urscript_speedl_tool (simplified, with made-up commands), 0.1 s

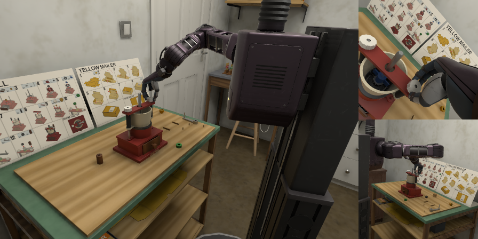R -103 304 825, 0 100 -1, -89 1 45, 18, tips 11 23 104, 20 55 106, 5 53 105, -9 36 47, -18 35 43. Base. Camera 523, 2 43 90, 100 -5 0

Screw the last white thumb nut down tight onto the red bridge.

speedl(in_tool([0.000, 0.004, -0.002, -0.04, -0.02, 1.47]), a=5)
rq_move(245)
set_thumb([0.000, 0.000, 0.000])
set_index([0.000, 0.000, 0.000])
set_middle([0.000, 0.000, 0.000])
set_ring([0.000, 0.000, 0.000])
set_little([0.000, 0.000, 0.000])
set_base([0.000, 0.000, 0.00])
